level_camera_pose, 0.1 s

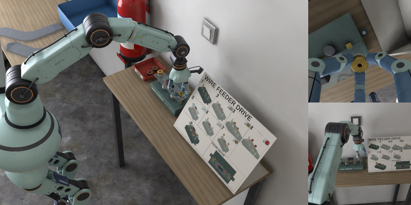R 130 1239 1208, 9 99 -8, -42 -4 -91, 23, tips 0 -20 146, 17 10 147, -17 10 146. Base. Camera 1361, 0 73 68, 100 -1 0
R533810552509599492458496409023t500500500i500500500m500500500 B500500500

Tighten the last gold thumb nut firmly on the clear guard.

R533810552509599492486493401030t500497500i503501500m497502500
